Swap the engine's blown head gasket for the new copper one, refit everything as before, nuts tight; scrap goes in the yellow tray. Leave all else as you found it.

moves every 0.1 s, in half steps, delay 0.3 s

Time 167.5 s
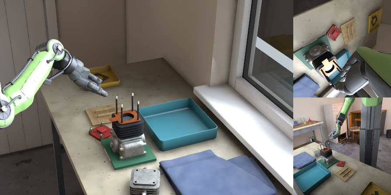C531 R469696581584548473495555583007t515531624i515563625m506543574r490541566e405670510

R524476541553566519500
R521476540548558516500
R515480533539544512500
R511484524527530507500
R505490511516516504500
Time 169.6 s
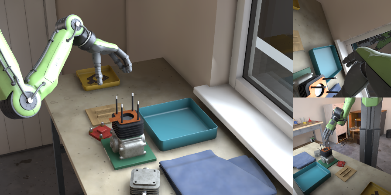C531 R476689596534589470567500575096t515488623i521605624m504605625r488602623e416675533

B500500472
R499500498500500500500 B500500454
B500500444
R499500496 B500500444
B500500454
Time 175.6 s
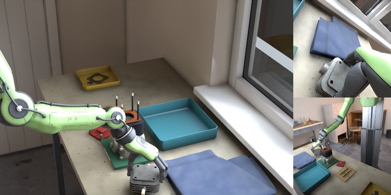C531 R502744540497599488599501489086t516498625i521599626m504599625r487599621e414673519

R497404519500520500500
R493406527500516500500
R489408536
R487412543t499540497m500489500
R484418550501492502500
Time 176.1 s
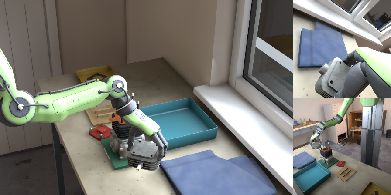C531 R503723541495599488595501470086t516498625i521599626m504599625r487599621e418670516

R480424557499484502500
R477430562501478502500
R476436566500472500500
R472450574501466502500
R471466578501460502500
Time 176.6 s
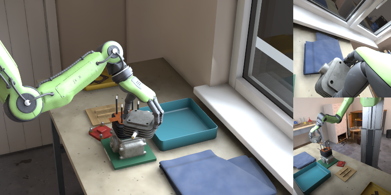C531 R499700553495599488596501470086t515498625i521599626m504599625r487599621e422669520

R472480580501458502500
R472488580500458500500
R473490578500458500500
R473494569499460498500
R479500553499468496500
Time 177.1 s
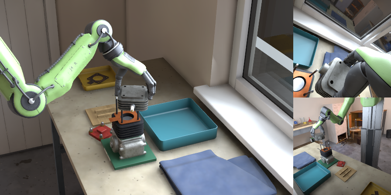C531 R492689572498599487600502502086t515498625i521599626m504599625r487599621e421672531

R485512535499476496500
R492518517499486498500
R495518505500494500500
Rt498539497i500479502m501489500
R498498501
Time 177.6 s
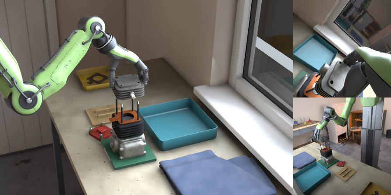C531 R487690587505599486594500533086t515498625i521599626m504599625r487599621e415677540

hold
hold
R498498501
R498500501
R498502501
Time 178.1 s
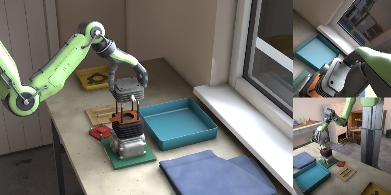C531 R487693588505599486593501536086t514498624i522599626m504599625r488599621e414677540

R498502501
R498504501t500539497
R498504501
R498504501
R498504501500502500500
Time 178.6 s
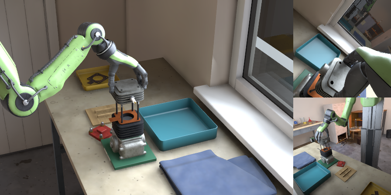C531 R487694588505599486593501536086t514498624i522599626m504599625r488599621e413678540

R498502501
hold
Rt501539497i499479502m500489500
hold
hold
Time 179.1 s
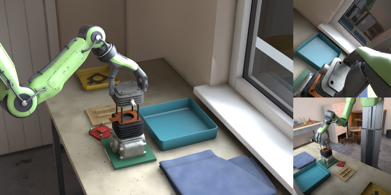C531 R486697588504599486594501535086t514498624i522599626m504599625r488599621e412678540

hold
R498494501500500500500
R499492502
hold
R498494501
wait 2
R498502501
R498512501
R498520501502500499500
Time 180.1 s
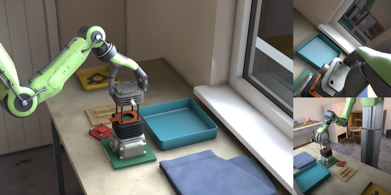C531 R486696588504599486594501535086t515498624i521599626m504599625r488599621e412678540

R498524501t502539497i498479502
R498524501
R498524501500500500500
R498524501501500502500
R498524501
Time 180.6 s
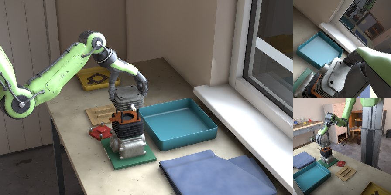C531 R487702588504599488593501536086t515498624i521599626m504599625r488599621e411679539

R498520501
R498516501502500499500
R498514501
R498512501
R498506501
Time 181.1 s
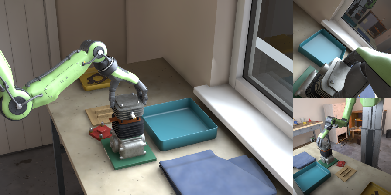C531 R487709588503599488593502536086t516498624i521599626m504599625r487599621e408679539

R498504501
R498502501500500500500
R498500501t500539497i500479502r501493501
hold
hold
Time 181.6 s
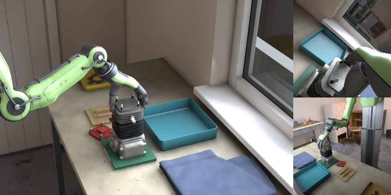C531 R487712588503599489593501536086t516498624i520599626m504599625r487599621e407680538

R498504501t499520501i499489502m500494500r500496501
Rt500501500i499500500m499500500r499500500
Rt500499500i500502500m500502500r500502500
Rt500498500i500502500m500503500r500503500
Rt500497500i500502500m500503500r501504500
Rt500492499i500503499m500505500r500506500
hold
Ri500501499
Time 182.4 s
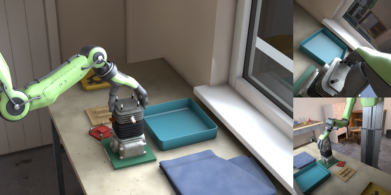C531 R486713588503599489593501536091t515496624i521603625m504601625r487601621e407680538

Ri501501500
hold
Ri501502499
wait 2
R501488502
R501472502498500501500
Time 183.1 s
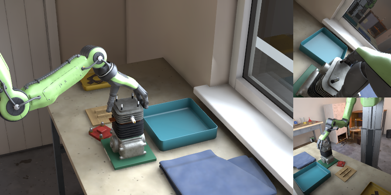C531 R486713588503599489593501536096t515487623i521606624m503606625r487607621e407680538

R501454502498500499500
R500444500498500499500i500503499
R500438500496500499500i500503499
R501440502
R499450502498500499500
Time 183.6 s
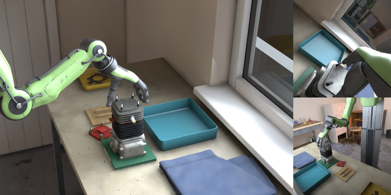C531 R487708588503599488593501536096t515488623i521603625m503606625r487607621e409679539

R498464501
R499480498498500501500
hold
R500500500
hold
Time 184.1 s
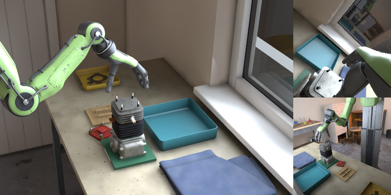C531 R486693588504599486593501536096t515488623i521604625m503606625r487607621e413677541

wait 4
R500502500
hold
R500500500
hold
hold
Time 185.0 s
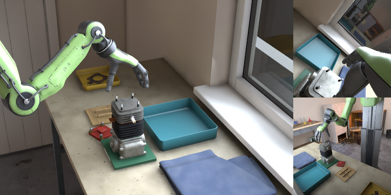C531 R486693588504599485593502536096t515488623i521604625m503606625r487607621e414677541

Ri501501500m501500500r500491501
Rm502500500r500462497
Ri502501500m502500500r502437471
Rm502500500r503446452
Rr503474451
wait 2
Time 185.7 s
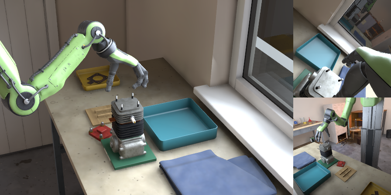C531 R486693588504599485593502536096t515488623i523606624m505606625r488552606e414677541

Rr500501497
R494502508500496500500t500505501i500495501m500495500
R481506524502490501500
R465508540502482501500t500505501m500495500
R451508557503474503500t500504501i501501499m500496500
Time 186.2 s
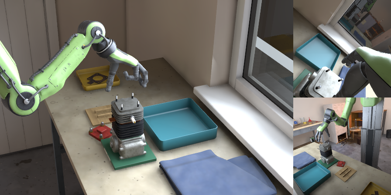C531 R486693588504599485593502536096t515488623i523604625m506606625r490540566e414677541

R438510570505468503500t500503500i501503498
R432510578506466500500t500501500i501506498m500499500
R433522576508466500500t500506501i500505499m500497500r500500499
R443544571508470498500t499500500i500506498m500499500r500499500
R459570555506478498500t500499500i500502498
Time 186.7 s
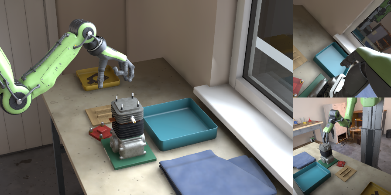C531 R475696601505599489583502555086t515495624i523595627m506599625r490541566e406681549

R477590531504488499500i500501499m500501500
R489604513i500502499
R492608502i501504498r500501500
R493604498500500500500i501504498
R495594497t500503500i500507498m500499500
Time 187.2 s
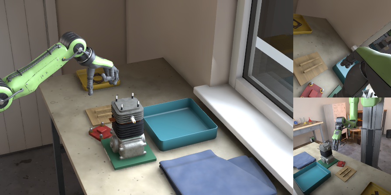C531 R464709615508600495571498571086t515496625i523596627m506598625r490540566e390684557

R497578497t500510501i500504499m500495500r500500498
R498558499t500517502i500499500m500492500r500500497
R498536499t500496499i501502498m500502500r500500501
Rt500491499i501504498r500500502
hold
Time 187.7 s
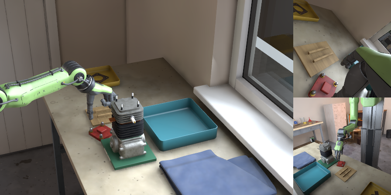C531 R463735615508600495570498571083t515499625i523597627m506596625r490541566e386684554

Ri500505498
R500500500i500504498
R500510500i500504498
R500524500499498498500i500504498
R500542500i500504498
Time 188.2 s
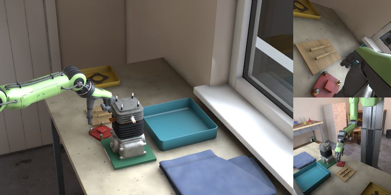C531 R463740615508600495571498571086t515495625i523595627m506598625r490541566e386684554

R498554499498498499500i501504498
R498556499i501505498
R498546499499498498500i501505498
R498534499i500505498
R499524498i500504498
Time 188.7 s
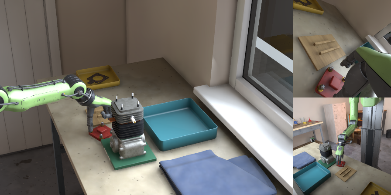C531 R462749614509599494569498572086t515495625i523595627m506598625r490541566e387684554

R500516500i500504498
Ri500504498
Ri500506498
Ri501505498
Ri501504498
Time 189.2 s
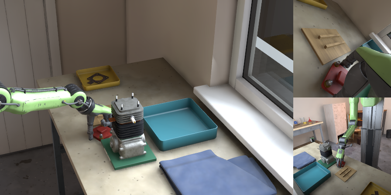C531 R462756614510599494569498572087t515495624i523595627m506598625r490541566e389684555

Rt500509500i501497498m500492500
Rt500512500m500488500
Rt500512500i500496498
Rt501505500i500493499
R500504500t501506500i500496500m500501500
Rt501504501i500499500m500499500
Rt501511501i500499501m500496500r500500498
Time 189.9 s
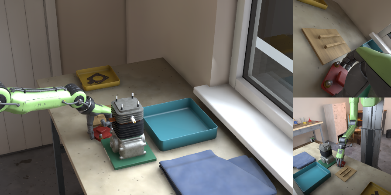C531 R462756614509599494569498572074t514501624i524592625m506588625r490541566e389684555

Rt501518500i499494500m500492499r500500497
Rt501520500i499492500m500491499
Rm500491499r500500497
Rt502520499i500493500m500490499r500500497
hold
Rr500500497
hold
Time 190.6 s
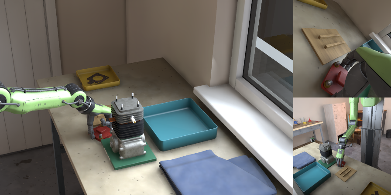C531 R462756614509599494569498572069t514503624i523588626m506587625r490541562e389684555

Rr500501497
R500500500
R501490502
R503472503r499501498
R503452505
R501436504t500519499r500501499
